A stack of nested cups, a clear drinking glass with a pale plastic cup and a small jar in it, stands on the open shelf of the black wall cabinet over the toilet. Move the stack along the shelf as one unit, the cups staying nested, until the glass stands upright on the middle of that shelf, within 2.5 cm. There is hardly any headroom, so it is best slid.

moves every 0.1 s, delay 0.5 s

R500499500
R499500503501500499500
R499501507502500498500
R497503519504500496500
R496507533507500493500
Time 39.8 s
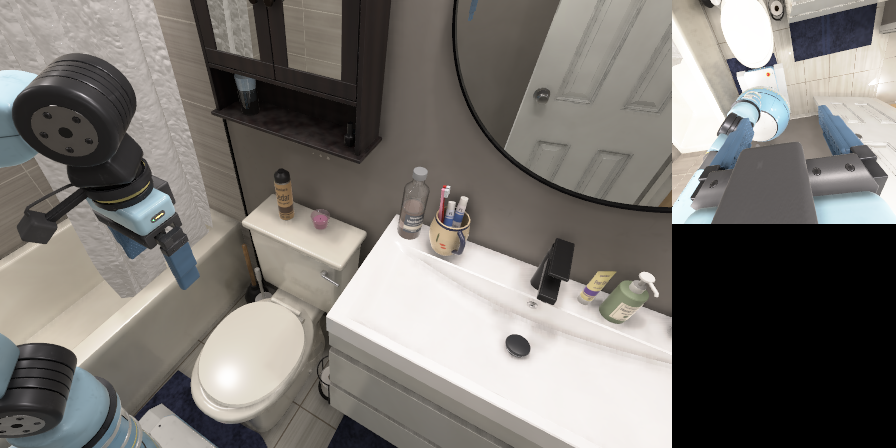C545 R439602332500600500586500449094e330559315

R494510546510500491500
R493511551512500490500
R492512555513500489500
R491512555513500489500
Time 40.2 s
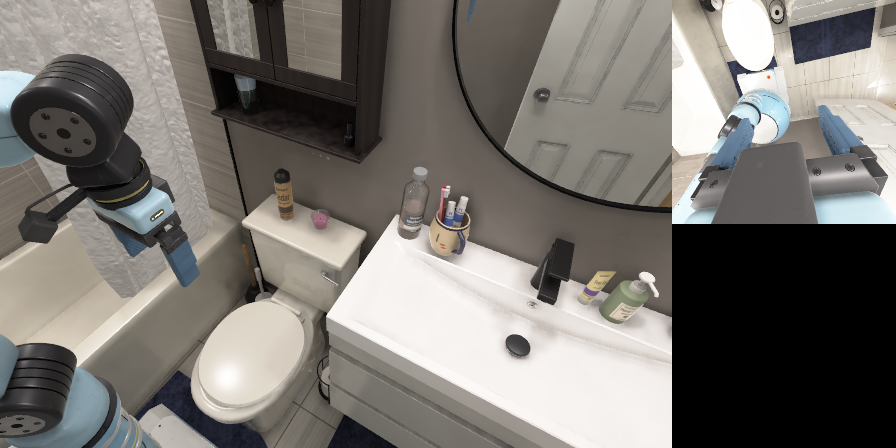C545 R439602334502600502586499449094e330560315

R491512555513500489500
R490512555514500490500e483505495
R489511555514500490500
R490511555513501490500
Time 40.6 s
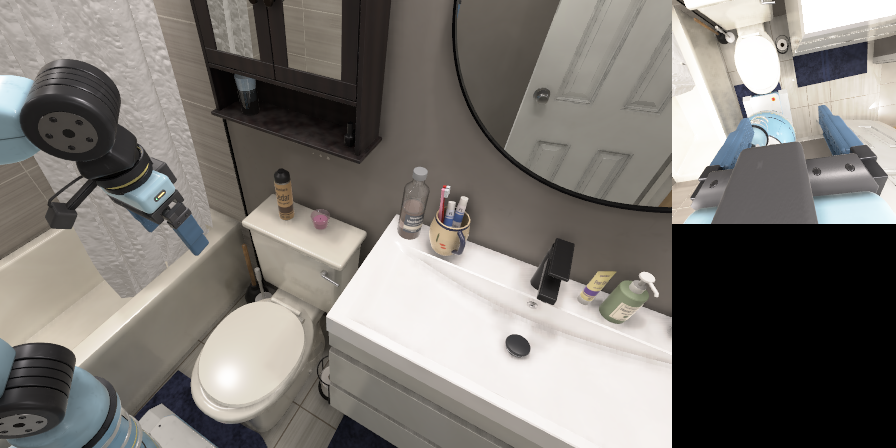C545 R436607353515598516586495449094e323561312

R489511554514501491500
R489512554514500492490
R489511553514500492500
R489511554513500492500
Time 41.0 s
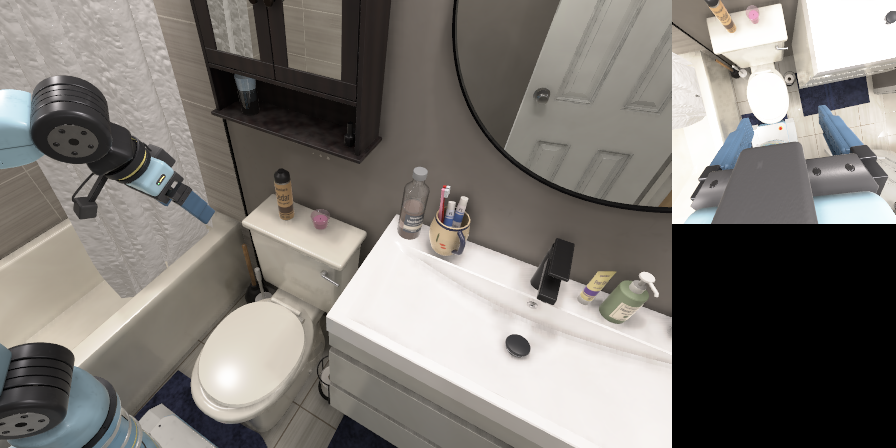C545 R433613376529590533585492447094e316563309

R489510553513499493500
R489510553513499493500
R489511552513499493500
R489511551513498494500
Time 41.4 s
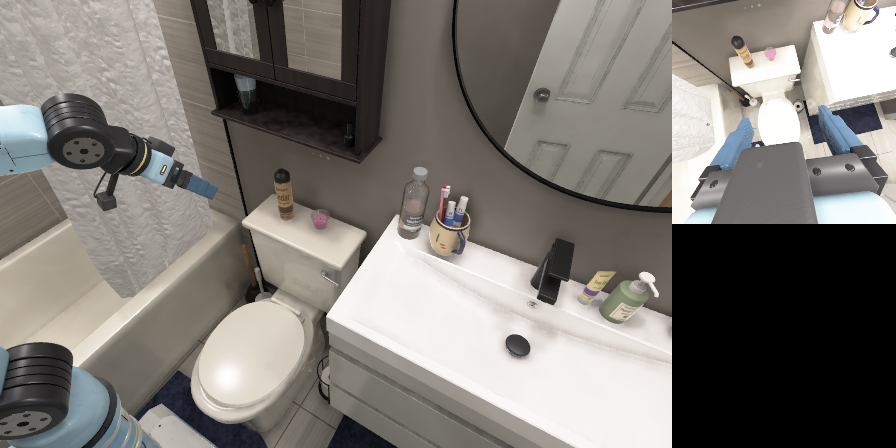C545 R428618399540578549583492445094e313564308

R490510550513498494500
R489509550513498494500
R490509550512498495500
R491509550512497495500
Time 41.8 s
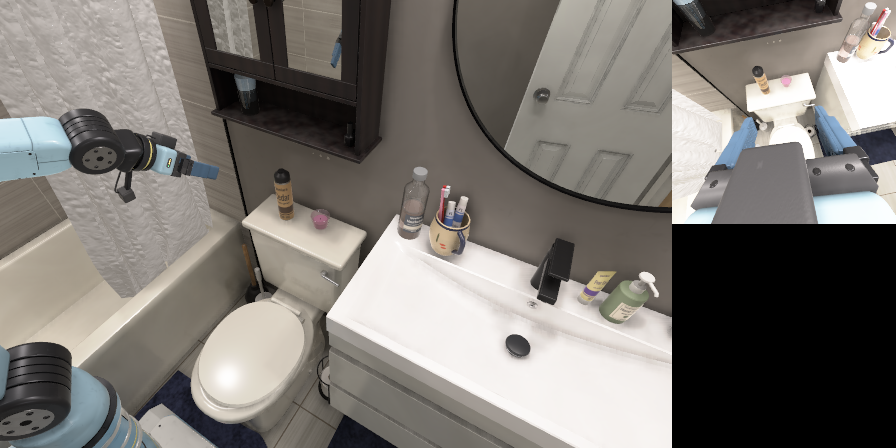C545 R424623421547563562582493444084e318563309

R490509552512497494500
R490509553513497494500
R491508554513497494500
R493508554512496494500
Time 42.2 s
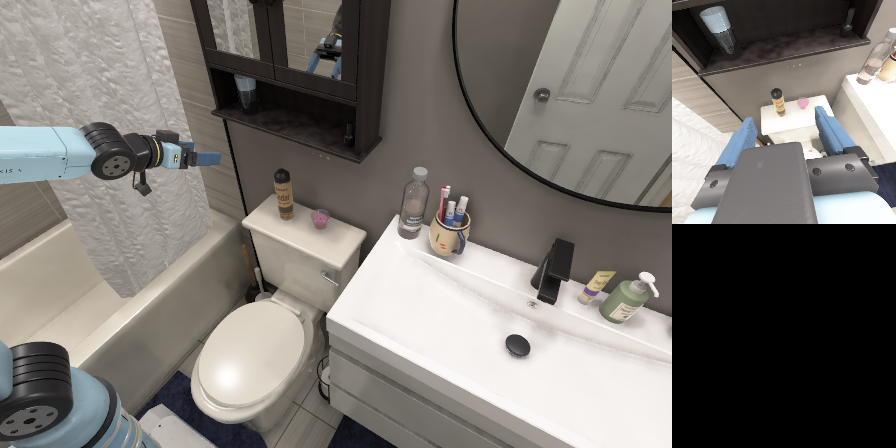C545 R420627442550547573583496445084e330560314

R494508554512496494500
R496507553512496495500e539512551
R499505548511496495500
R501504542509497495500
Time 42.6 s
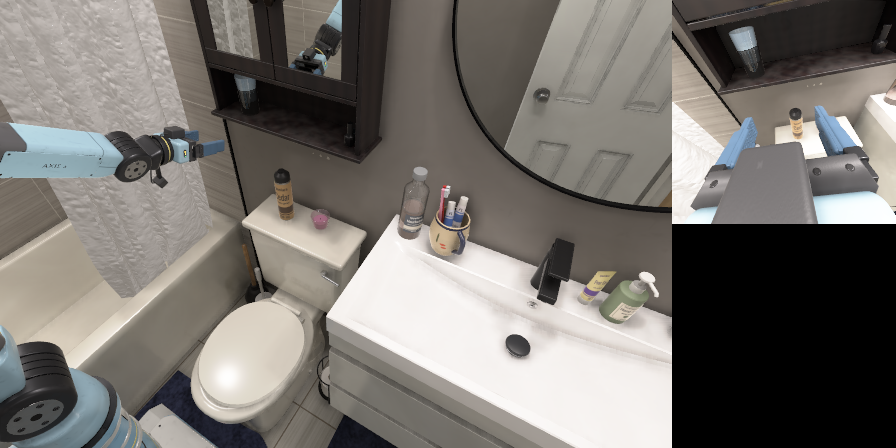C545 R417631461551532580585498447084e348558325

R505502532507498496500
R505500523506498497500
R504498513
R502499507502499499500
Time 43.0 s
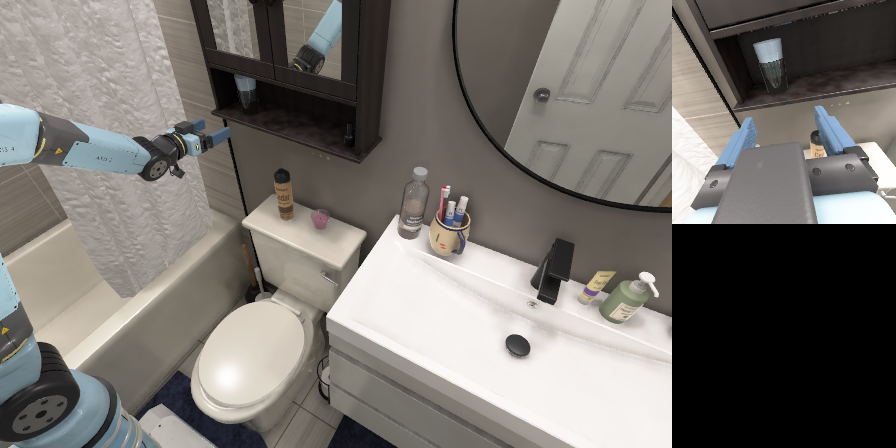C545 R414635487548512587588500452084e366561345

hold
R501499500
hold
hold
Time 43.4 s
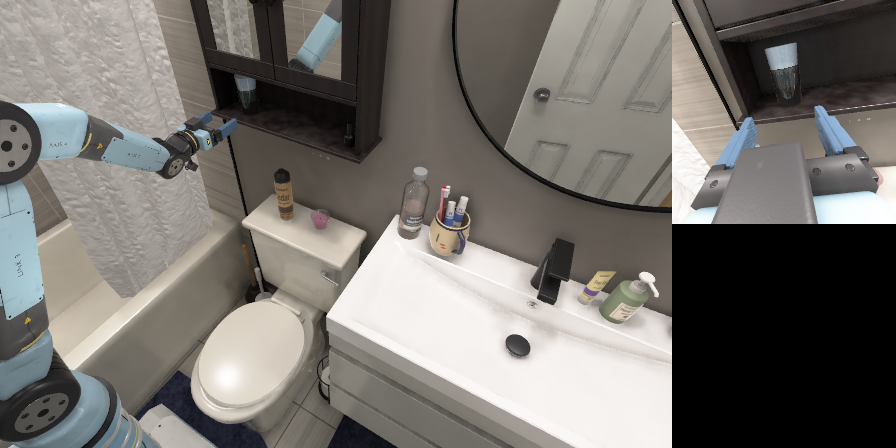C545 R416636499545501589589500455084e376566360

hold
hold
hold
R500498500
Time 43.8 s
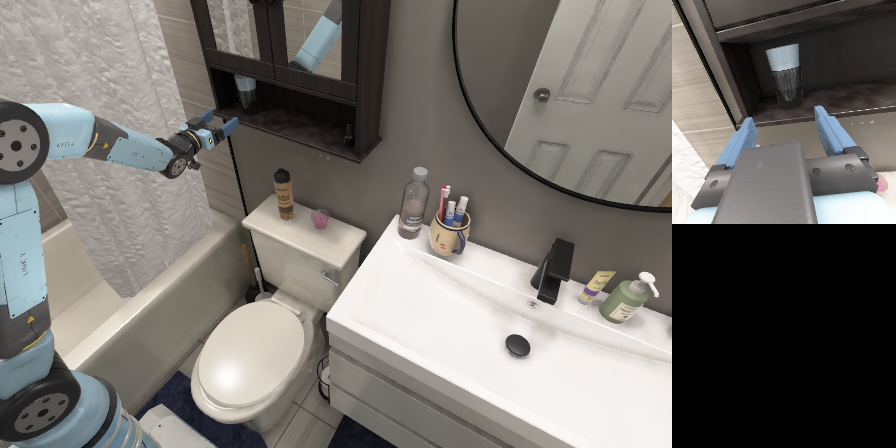C545 R417636500545500589589500455084e378567361

R499497500
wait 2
R500499499
hold
R501499500
R503498504
R507496508
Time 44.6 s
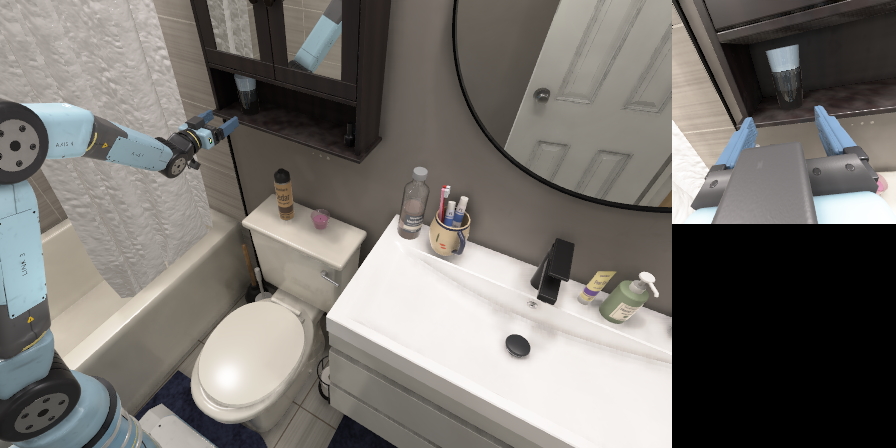C545 R416636500545500589589500455084e377567361

R513494515
R518492521
R520493525
R518493526
R516496526
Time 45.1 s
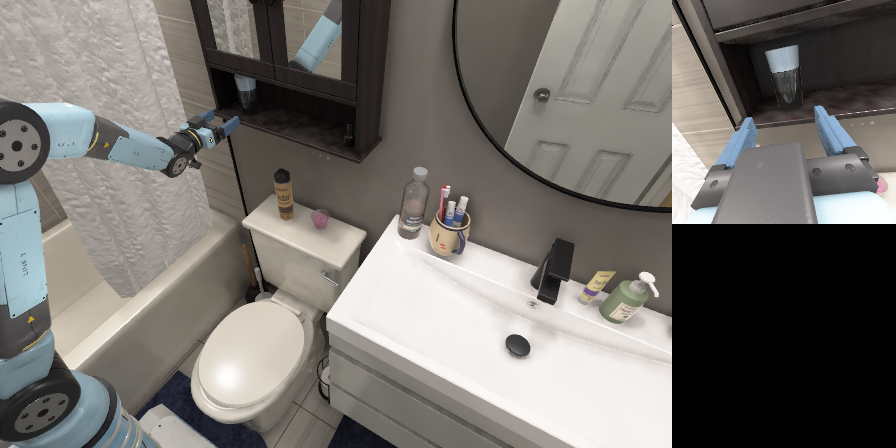C545 R417636501545500589589500455084e378567361

R513497525
R511498522
R510499520
R509499518
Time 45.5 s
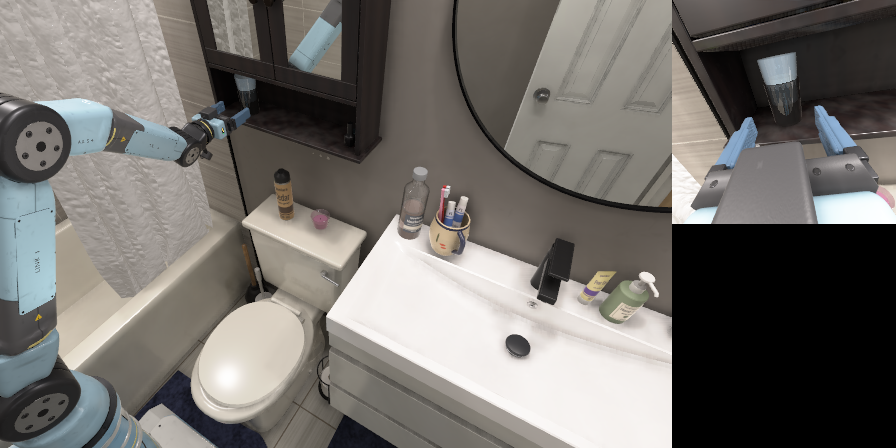C545 R425633510545500589589500455084e382570366

R508499516
R506498513
R505499510500500501500
R503498506
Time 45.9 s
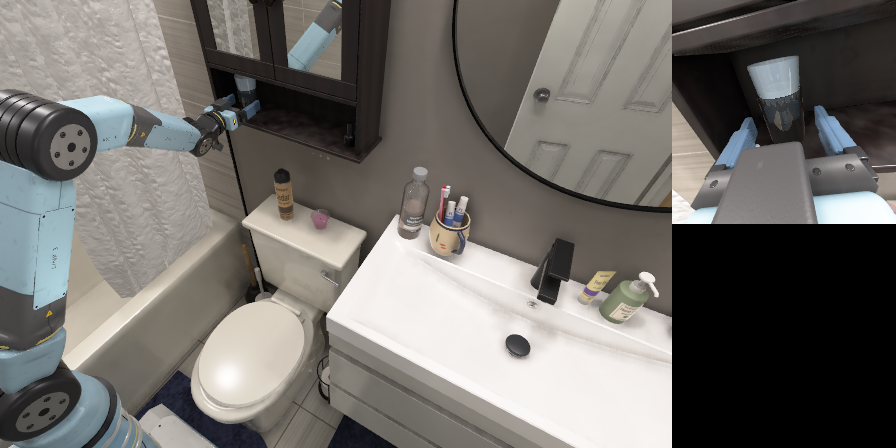C545 R430632521545500589589500455084e386575373

hold
hold
R500499500500500500473
hold
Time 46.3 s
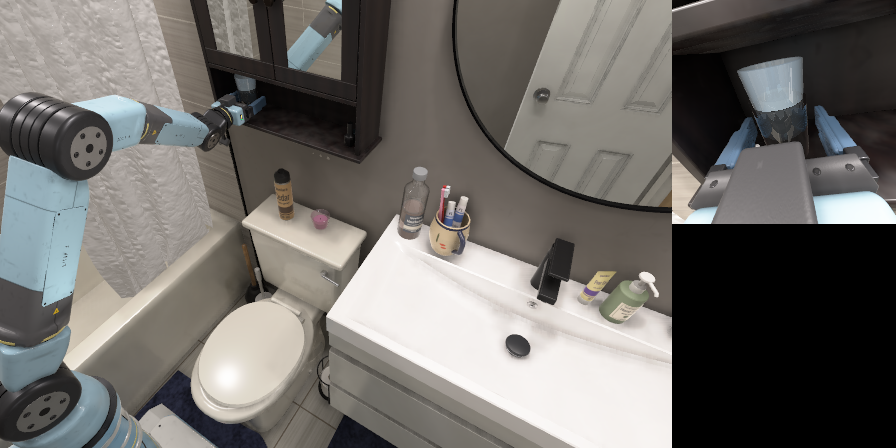C545 R434633527545500589589500455084e389579379

hold
hold
hold
hold
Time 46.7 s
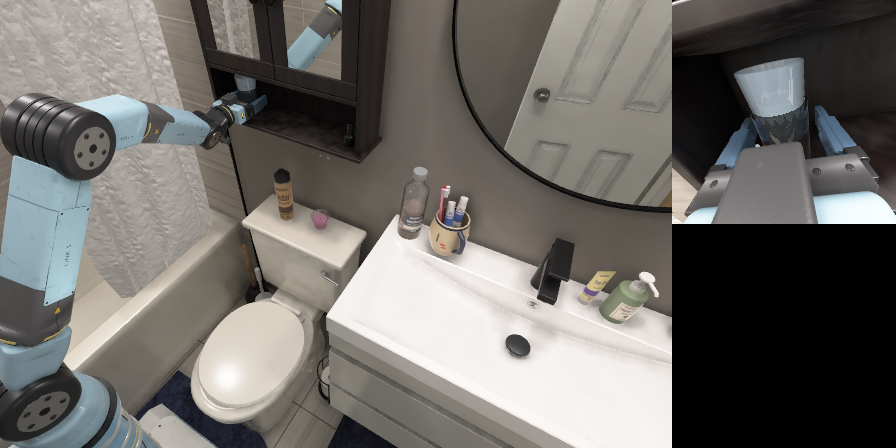C545 R434632528545500589589500455084e390579380

hold
R500498499500500500493
hold
R500498500500500500504
